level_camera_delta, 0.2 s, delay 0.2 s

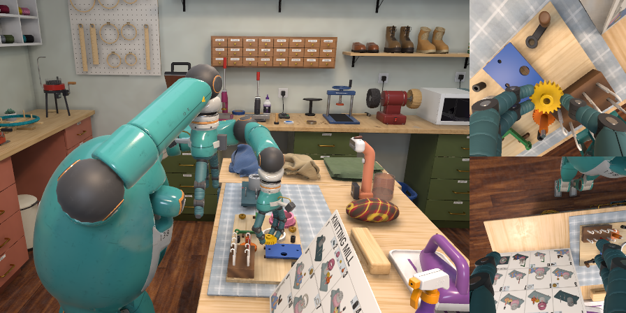R -59 322 741, 0 100 0, 10 0 100, 126, tips 0 -75 146, 12 74 147, -12 74 147. L 103 557 984, 0 100 0, -72 0 -69, 34, tips 0 25 145, 12 -26 147, -12 -25 146. Base. Camera 1540, 0 30 95, 100 -1 0

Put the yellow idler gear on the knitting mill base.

R500500501 L498495601500516500486t500489497i500513497m500507498 B500500500
